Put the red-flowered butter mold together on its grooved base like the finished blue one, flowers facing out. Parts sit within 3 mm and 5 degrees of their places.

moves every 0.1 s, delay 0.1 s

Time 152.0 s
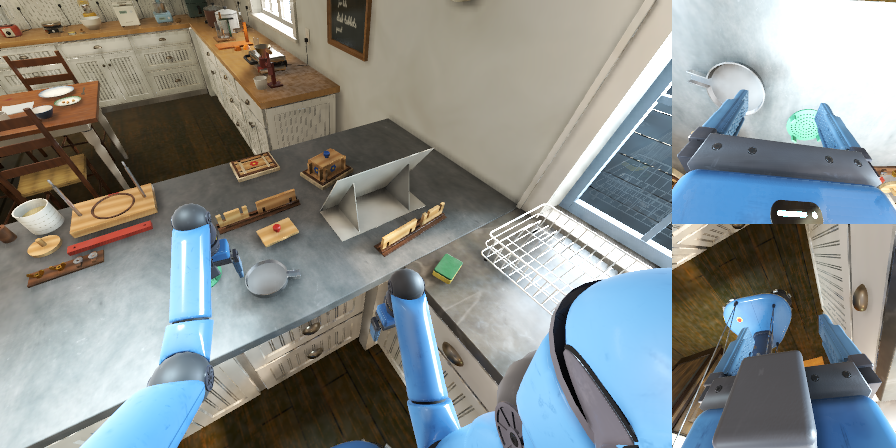C546 R539696329500600500595500533094e549659253 L421672355500600500406500467094e435636280 E481546

hold
B501499499
B505497498
B510495497
B514492495
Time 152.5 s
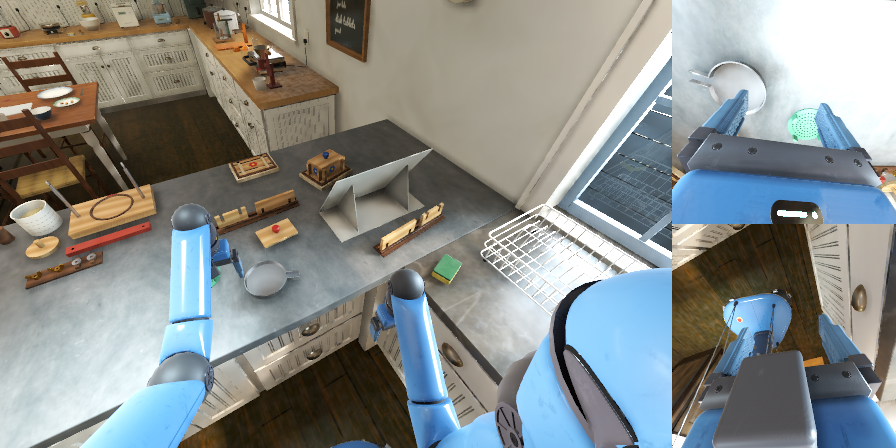C546 R540695330500600500595500533094e549659254 L421672356500600500405500467094e435636281 E481546

B518489492
B523486491
B526484490
B529483488
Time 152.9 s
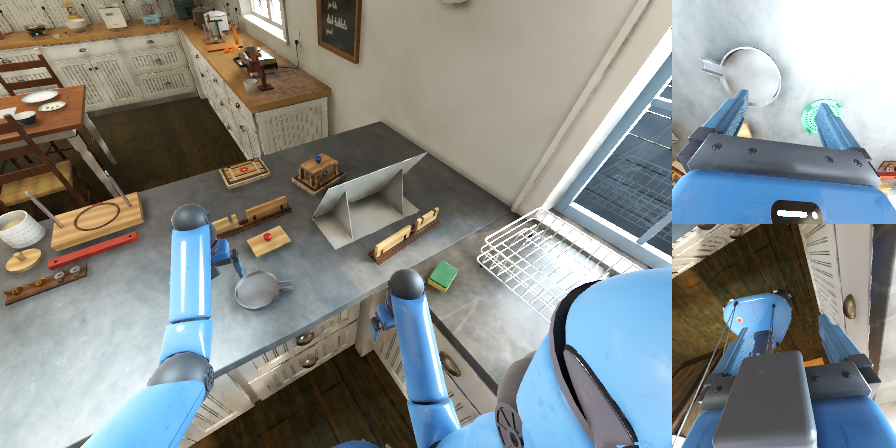C546 R540696329500600500595500533094e549659252 L421672356500600500405500467094e435636279 E481546

B531482487
B533480487
B534479486
B535479486
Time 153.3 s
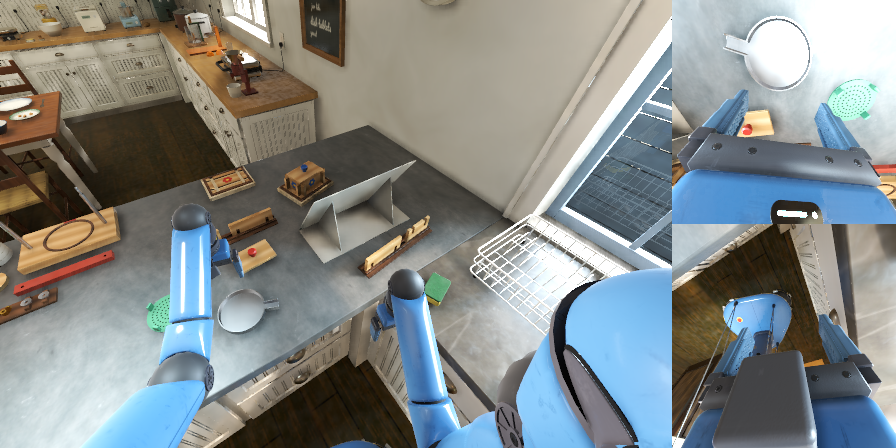C546 R540696329500600500595500533094e549659251 L421672356500600500405500467094e435636278 E481546

B535479486
B534480486
B532481487
B530482488
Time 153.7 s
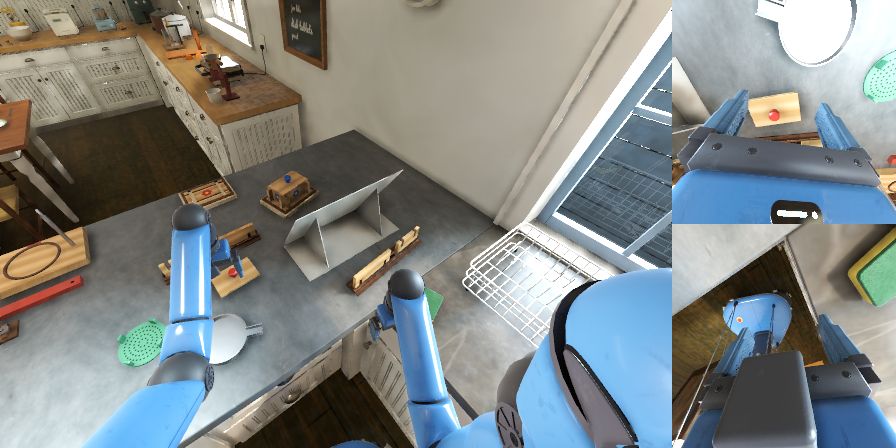C546 R539696329500600500595500533094e548659251 L420672355500600500405500467094e434636277 E481546

B528483489
B525485490
L500499499 B521488491
B517490493
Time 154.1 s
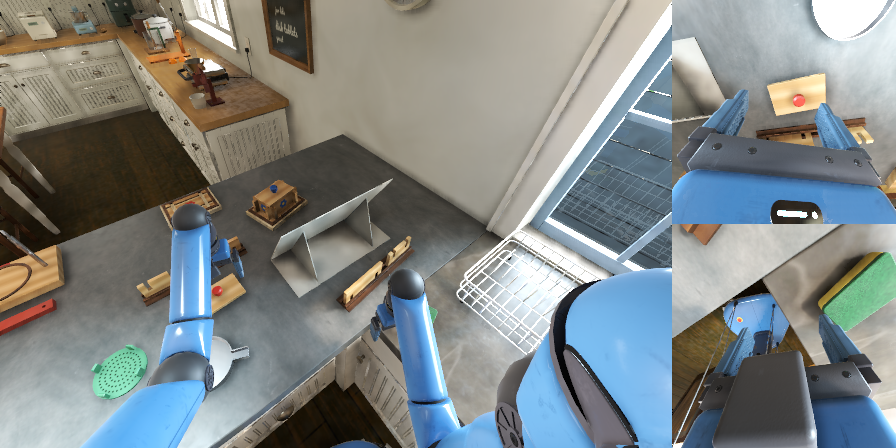C546 R539696329500600500595500533094e549659251 L420672355500600500405500467094e435636278 E481546

B513493495
B508495497
hold
hold
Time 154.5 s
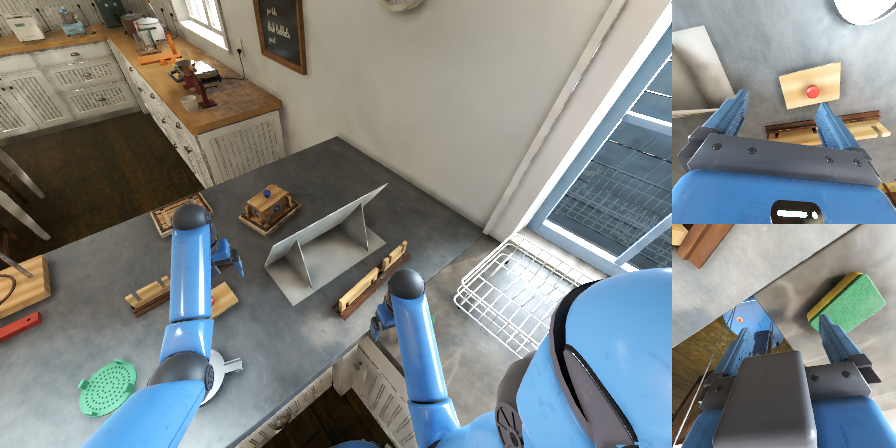C546 R539696329500600500595500533094e549659252 L421672355500600500405500467094e435636279 E481546

hold
hold
hold
hold
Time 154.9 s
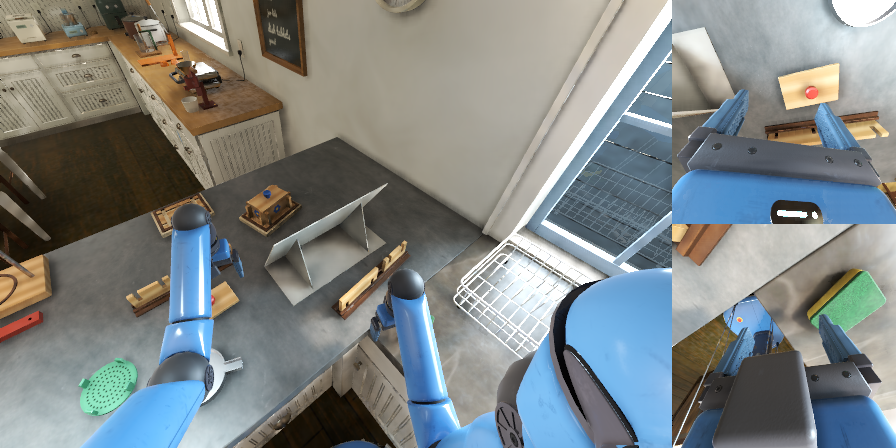C546 R539696330500600500595500533094e549659254 L421672356500600500405500467094e435636281 E481546

hold
hold
hold
R508495498501500500500 L508499494504498501500
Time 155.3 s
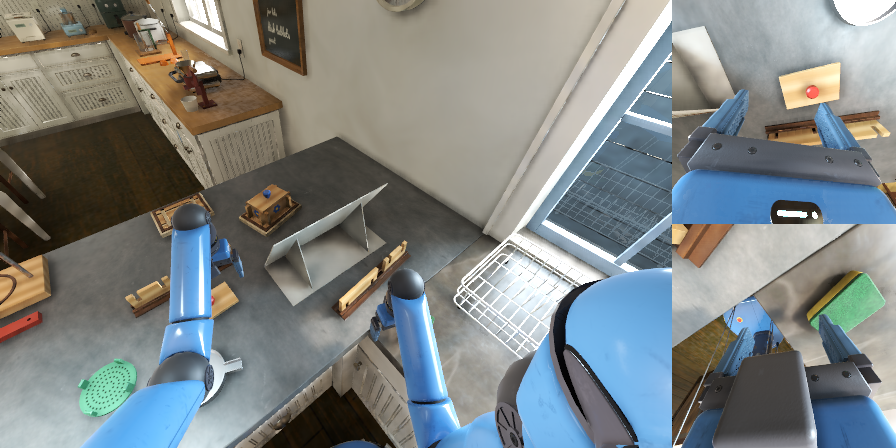C546 R539696329500600500595500533094e549659253 L420672355500600500405500467094e435636280 E481546

R517490497502500500500 L518500489508496501500
R526484495504500500500 L528500482508493500500
R535479493506500500500 L535499476507491499500
R541479493507500499500 L538499471507491499500
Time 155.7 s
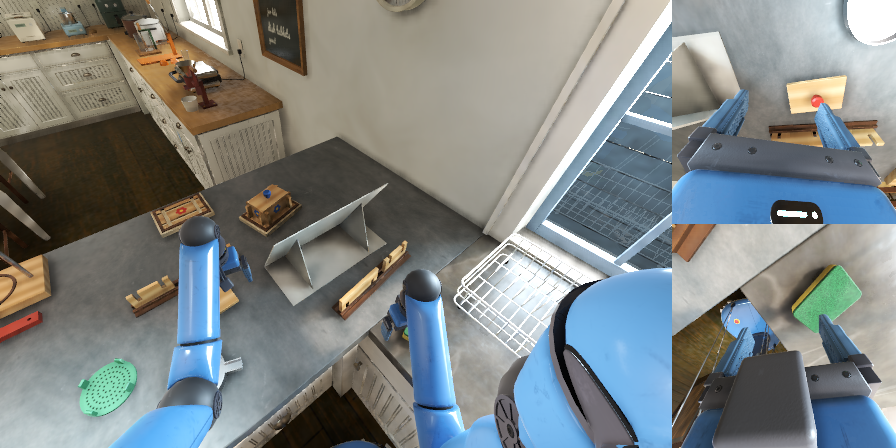C546 R548690328500600505595499533094e549659251 L430672350499599510408503460094e439643272 E481546

R545481495507500497500 L538500468507490498500
R548485498505500496500 L538500467506490497500
R550490501503500496500 L538501468505493496500
R551495503501501496500 L541501473503498497500
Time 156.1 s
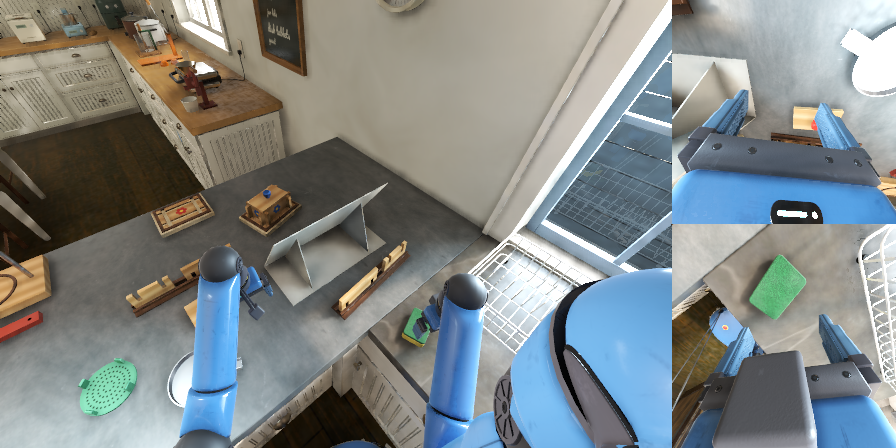C546 R569683327503599514594493532094e547659249 L447672336500598521415511448094e446652256 E481546

R551499503500501496500 L546501479501503498500
R550500500499500496500 L550501488500510499500
R546500498499500497500 L551500497499517500496
R536500497499500498500 L550501505497522502500
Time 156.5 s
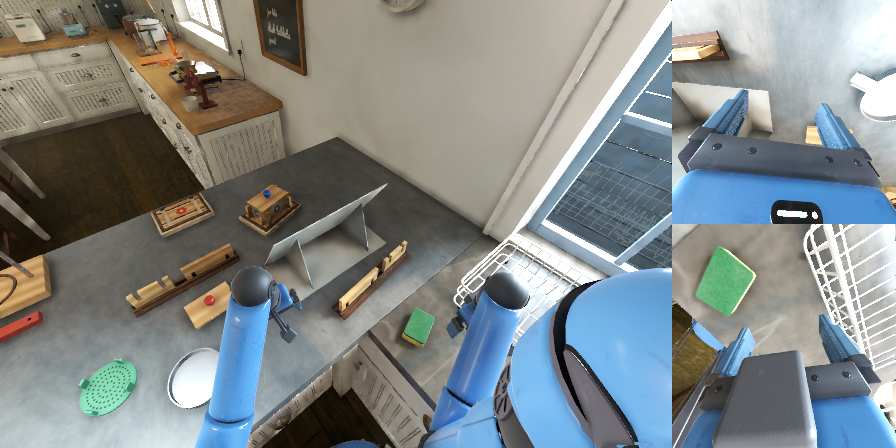C546 R590682327507599514594489532094e549659256 L468672328504597523411514456094e451655247 E481546

R525500497499500498500 L549502512496525504489
R513500498 L546504519495528505500
L543505525495529505480
L542505530495529505500
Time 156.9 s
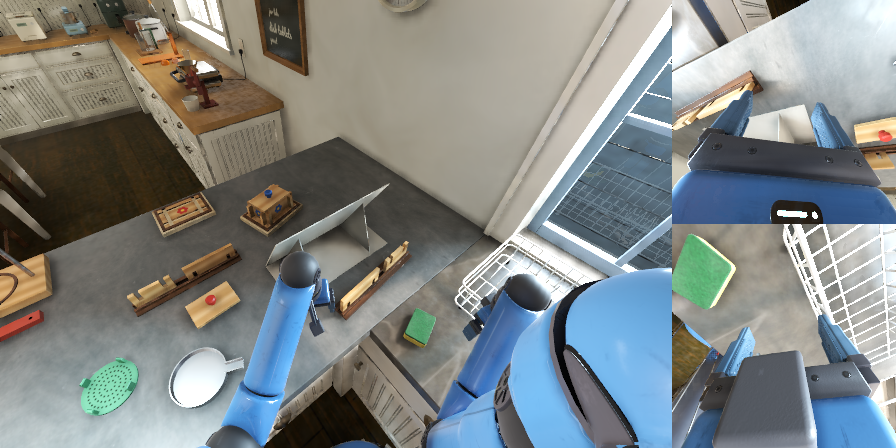C546 R599682326507599513593488534092e553659260 L489673335505599514400506493076e461651257 E481546

L540506533495529505490
L538506533495529504500
L536505532495528504492
R509500500500504498500 L534505530496526503500
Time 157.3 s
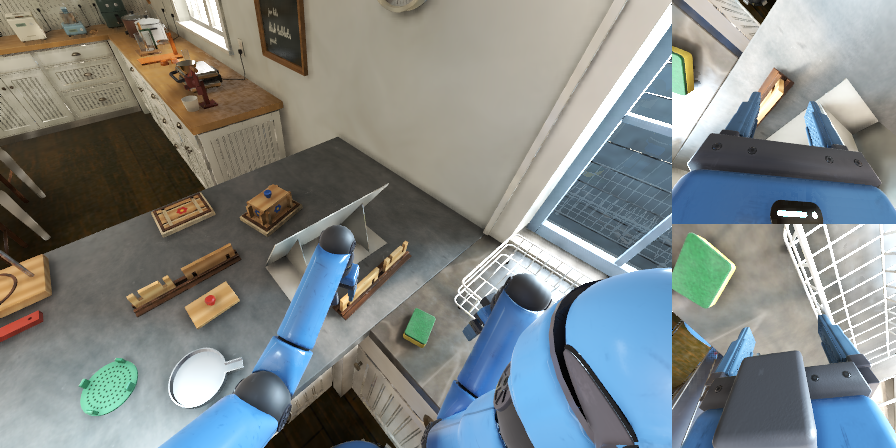C546 R598682326507599513593489535092e553659260 L505677349502600504407500537056e471639273 E481546

L532505527498523502500
L529504523499520501495
L525502518500516500500
L518501512501511500500
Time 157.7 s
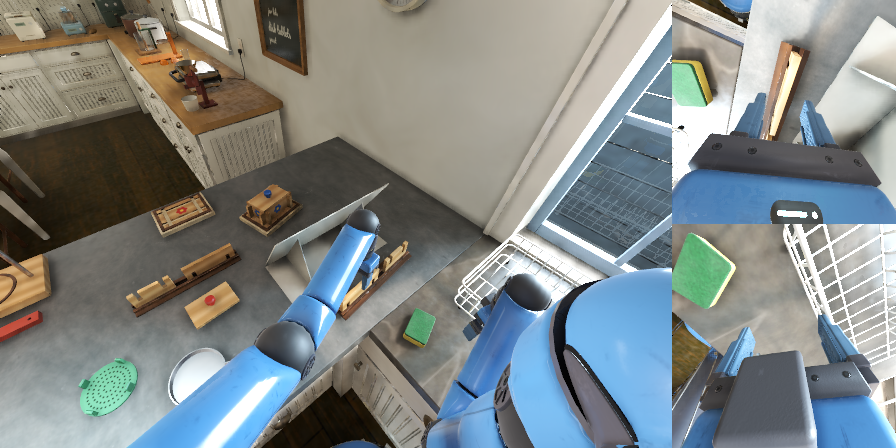C546 R598682326507599513593489535092e553659260 L518679360500600500424500565050e482620287 E481546

L509500505501505500500
hold
hold
hold
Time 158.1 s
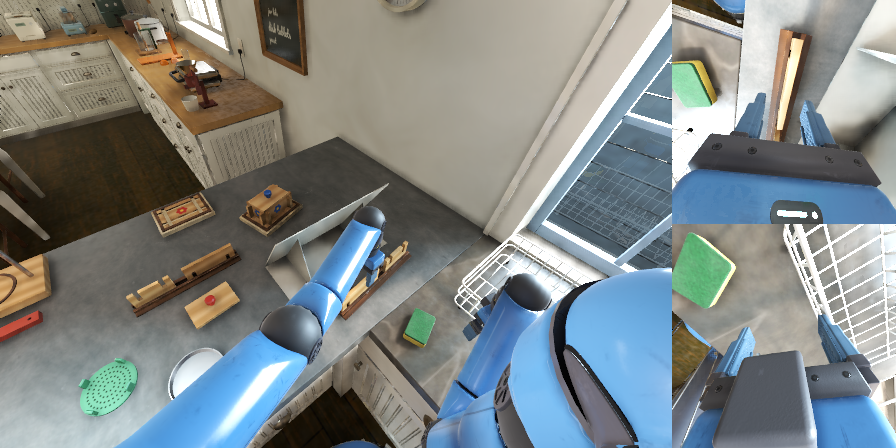C546 R598682326507599513593489535092e553659260 L520679362500600500429500570050e485613291 E481546

L503500500
L505500500
L506500499
L505499499
hold
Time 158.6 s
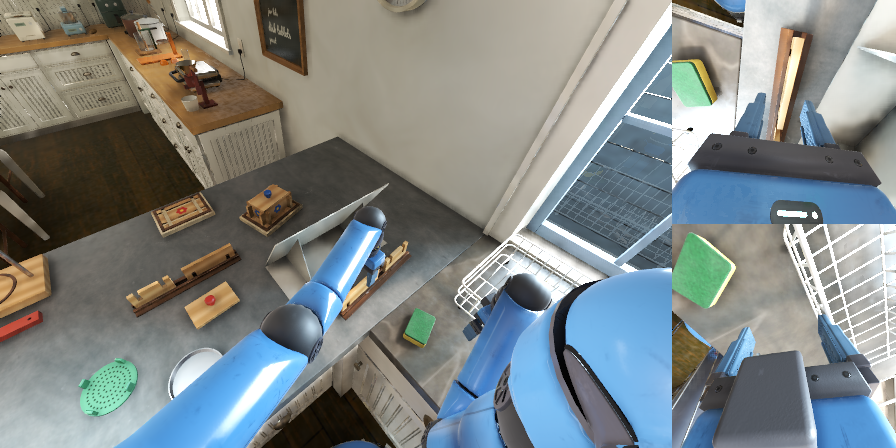C546 R598682326507599513593489535092e553659260 L521679362500600500429500570050e485613291 E481546

hold
hold
L500503499502500498500
L497506496504500496497
L493511493507500493500
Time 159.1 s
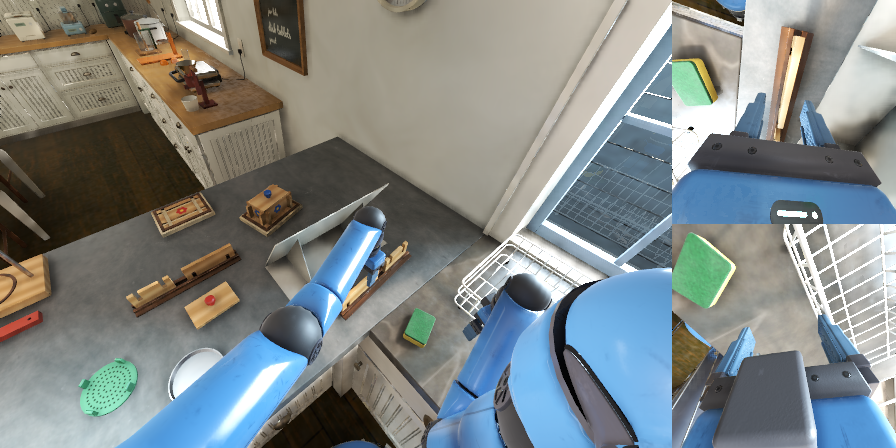C546 R598682326507599513593489535091e553659260 L521679362502600502429500570050e484615290 E481546

L491512492509500491500
L489514491510500490500
L489515491511500489494
L493519492510500490500
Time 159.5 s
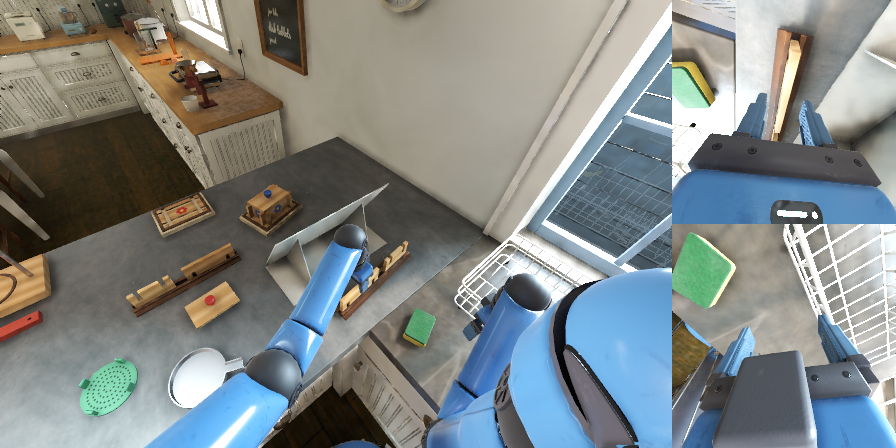C546 R598682326507599513593489535092e553659260 L516684359515598514429500570047e475634278 E481546

L497522495509500492495
L501523498507500493500
L503524500506500494496
L503522501505500495500
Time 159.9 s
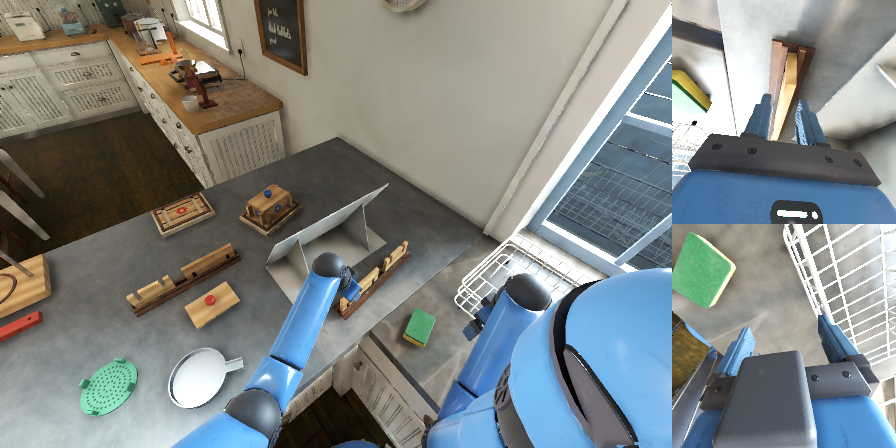C546 R599682326507599513593489535092e553659260 L513694357528592527429500570036e467645267 E481546

L503518501504500496500
L503510500
L503503499501500500500
hold
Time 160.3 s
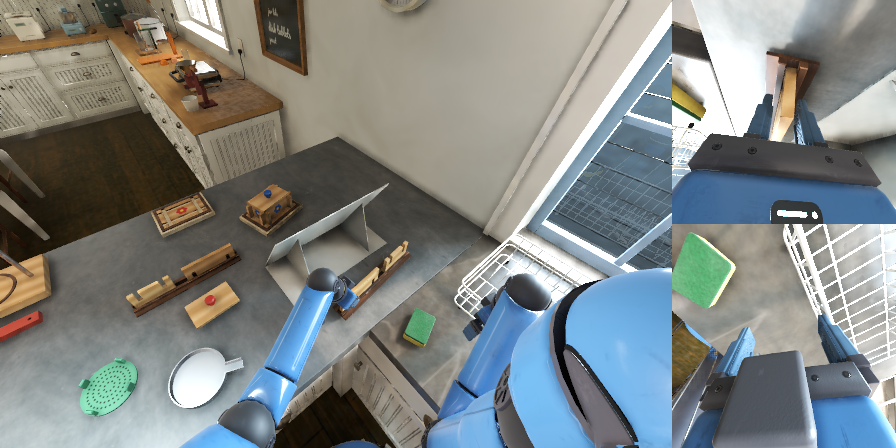C546 R599682326507599513593489535092e553659260 L513701357533589532429501570032e465647264 E481546

L503500499500500500468
hold
hold
hold
hold
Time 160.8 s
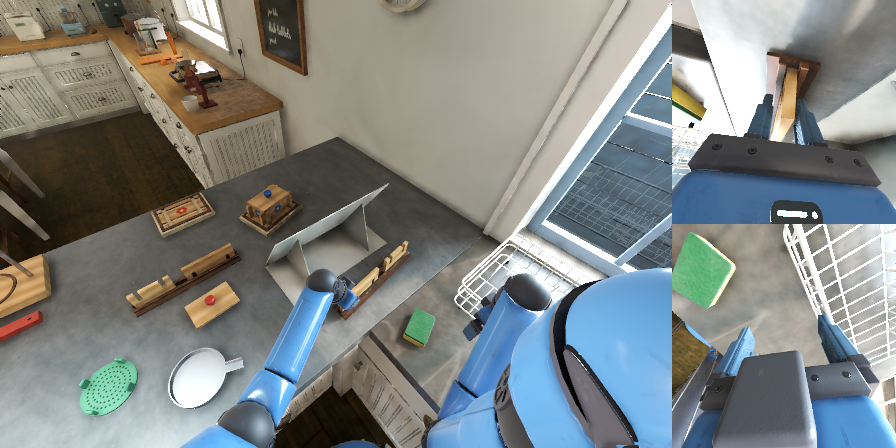C546 R598682326507599513593489535092e553659260 L513702357534588533429501570025e465647263 E481546

hold
hold
hold
R509492504503505496500 L503489500501500501500
R508484509506507494500 L503478500
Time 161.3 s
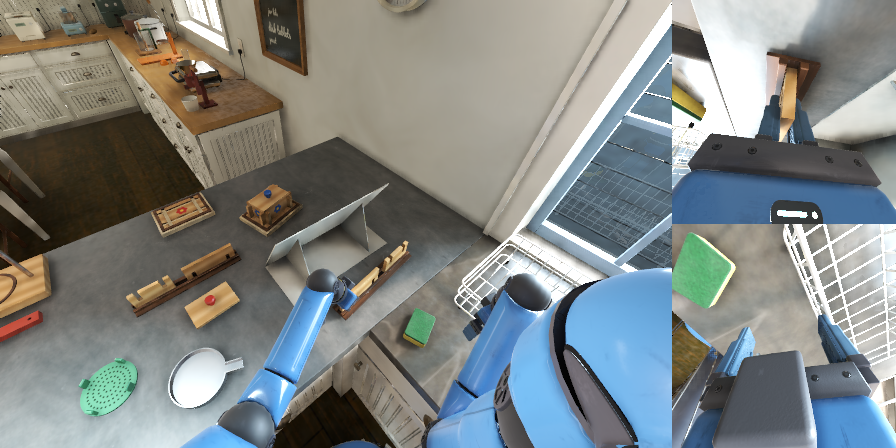C546 R598682326507599513593489534092e553659260 L513701357533588533429501570015e465647263 E481546

R506478520508511494500 L501467498
R503475532509515495500 L495461495500499500500
R499476543511516495500 L482467488500497500500
R499500502500500500500 L500504502500500500500 B500500500
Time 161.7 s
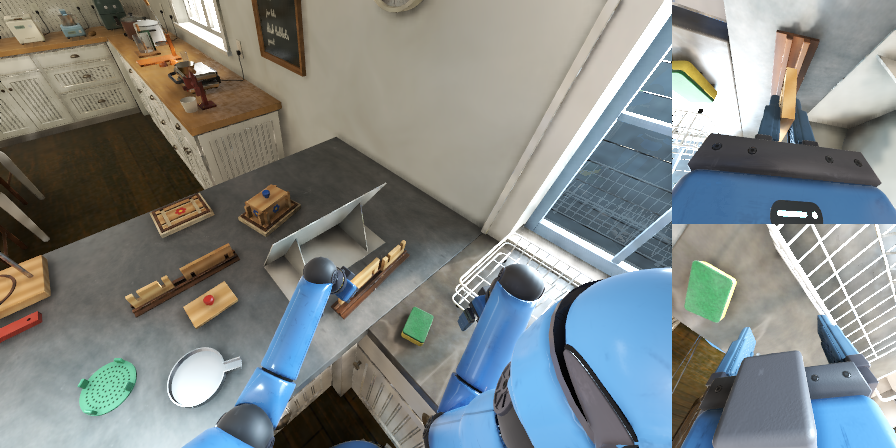C546 R596678333508599515598489515093e553659264 L510686356532588535428499570015e463648264 E481546

R495519479493495503496
L506508506
hold
hold
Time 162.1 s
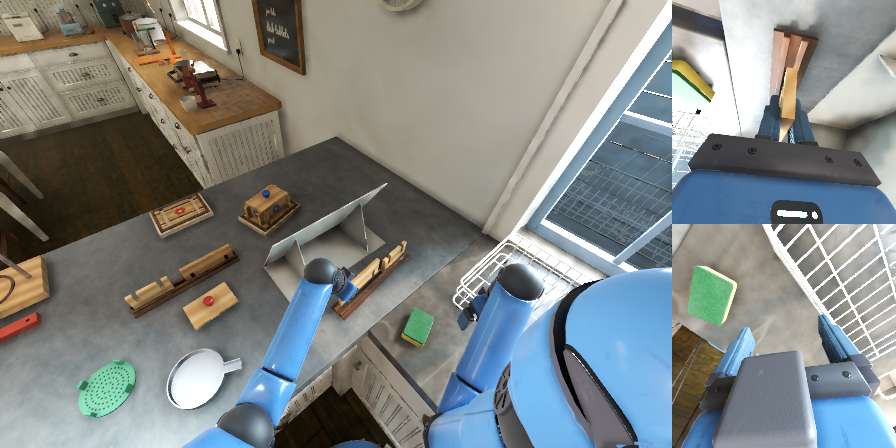C546 R595680329508599512598490516090e553659262 L511689356532588534429499570015e463647262 E481546

R498492500506499497460 L497491497
R496482500511500494500 L492483495500499499500
R491473499511501494500 L479483487499497499500
R487469499508503497500 L467489477499495500500
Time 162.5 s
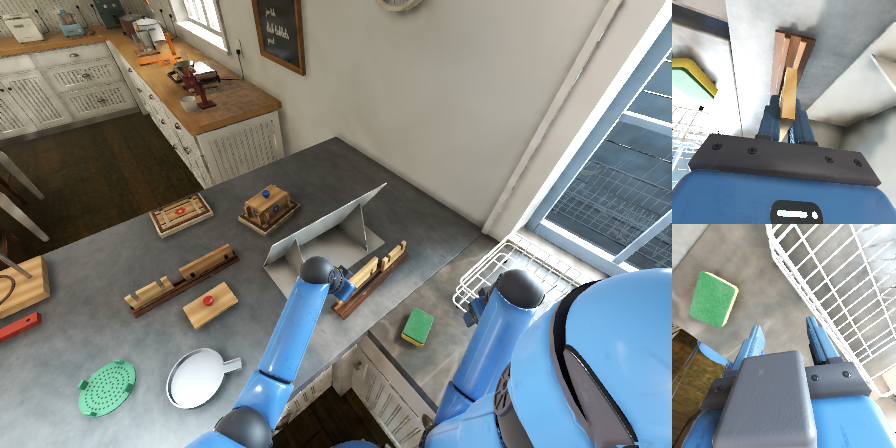C546 R594675329513596523597483515054e550659258 L508684354532588534428500569015e462648261 E481546

R485478510506508502500 L461494470500494500500
R484491524505513506500 L459498467500494500500
R482498530504516508500 L460501466500493500500
R481500532503516509500 L462501466500493500500
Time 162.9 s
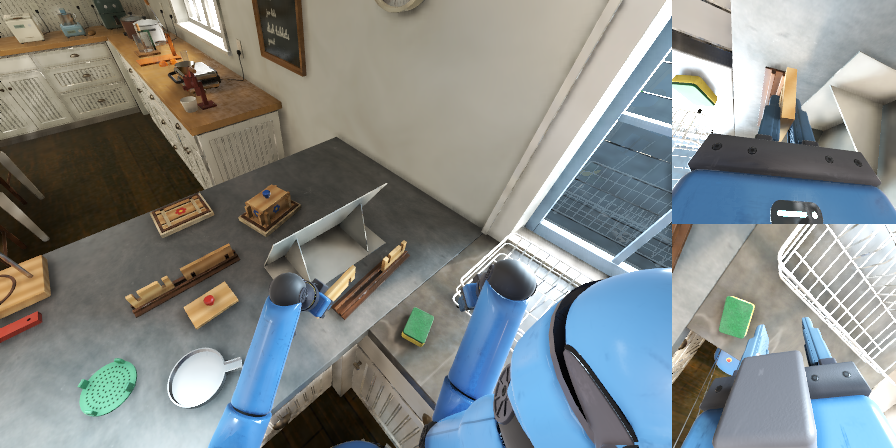C546 R587667336514595529599486498050e551659261 L492682341529588537422500562015e455655249 E481546

R480501534503516509500 L463501464500493500500
R480500535502516509500 L463501461500493500500
R479500538501515508500 L462500462500492500500
R479503542499514508500 L459500465499490500500
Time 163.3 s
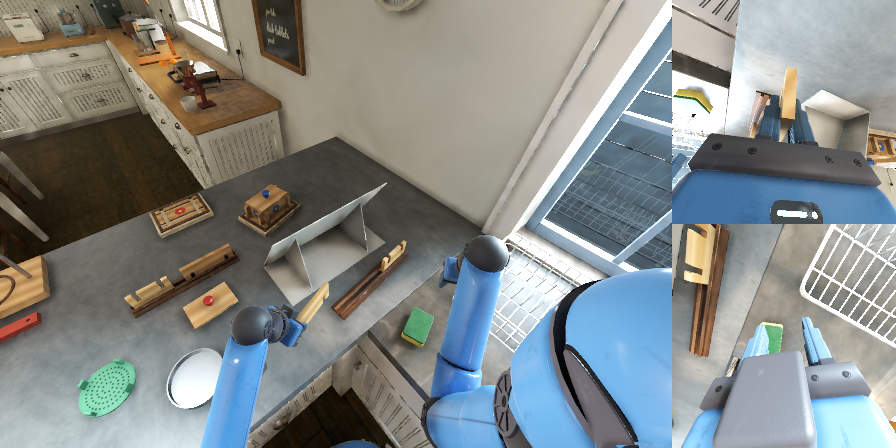C546 R578667351508595529596499474050e553658270 L475682324525588540415500553015e448659229 E481546

R480508544497514508500 L455501475499486500500
R480511544496513507500 L451501487500483500500
R480514543495512506500 L449501498500482501500
R479516542494511506500 L449501505500482501500
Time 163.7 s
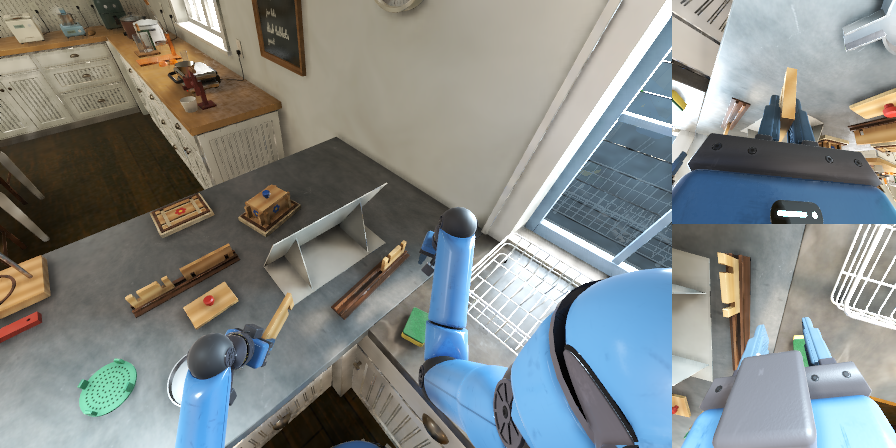C546 R569671370504597523588507454050e555654287 L455682315517588544406501534015e447659215 E481546

R478516541494511505500 L448500507500482501500
R477516540495511504500 L447500507500481500500
R476515537494510503500 L446500507500481500500
R476514533494509502500 L446500509500482501500
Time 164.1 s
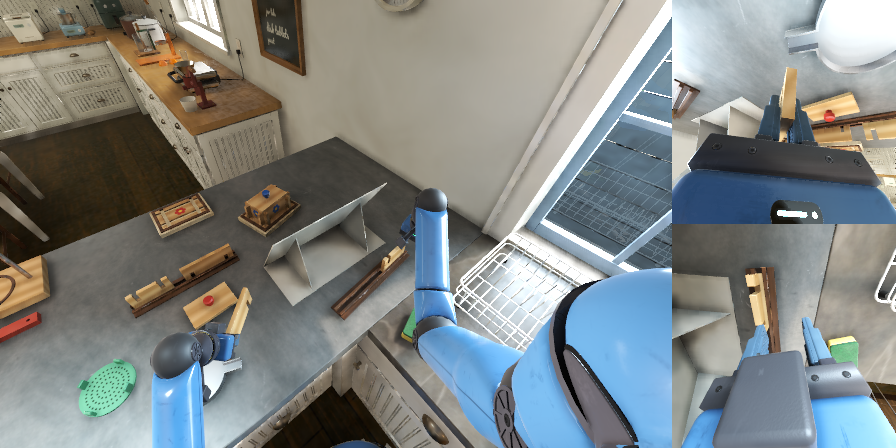C546 R558679388500599512578508438050e553646303 L432682318504588547400501506015e448659217 E481546

R480511526492507501500 L446500514500483501500
R486508517491505501500 L447500518500485501500
R493504509495503501500 L449500522500487500500
L451500525500489500500
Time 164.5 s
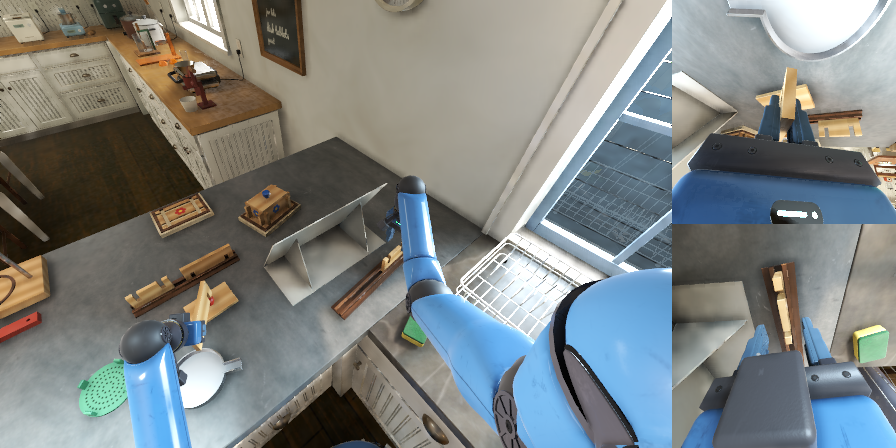C546 R551683398499600500572501430050e550635318 L409683324492588546402501483015e445659226 E481546

R501499499500500500500 L451499524500489501500
L450498522501489501500
L449498520501490501500
R500500499 L448499519500491501500
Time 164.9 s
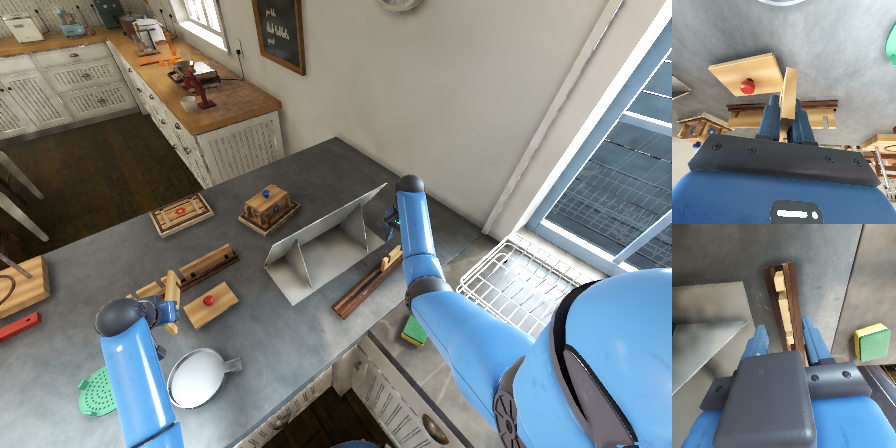C546 R550683398499600500571500430050e550634319 L387683334485588544406501467015e435656241 E481546

L448500516500491500500
L447499514501490500500
L446499511501490501500
L446499508500491501500
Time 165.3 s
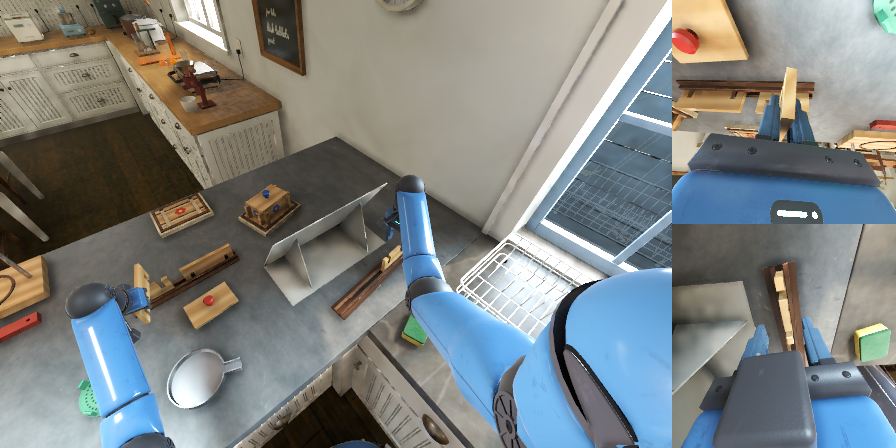C546 R551683398499600500572500430050e550634319 L364683340479588542411501454015e424651252 E481546

L446498505500491501500
L446499503500491501500
L447503502500492500500
L452509501501492500500
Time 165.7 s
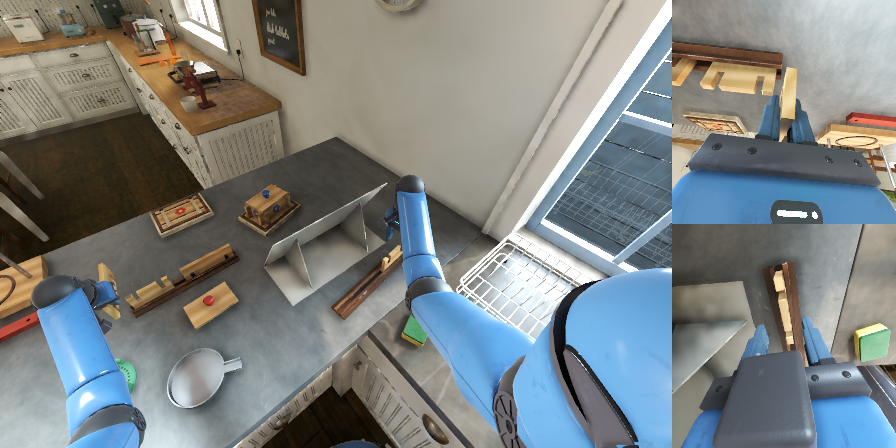C546 R551683398499600500572500430050e550634319 L340683342473589538418500443015e411642261 E481546

L467520499501494501500
L482530499
L493530499
L498523499
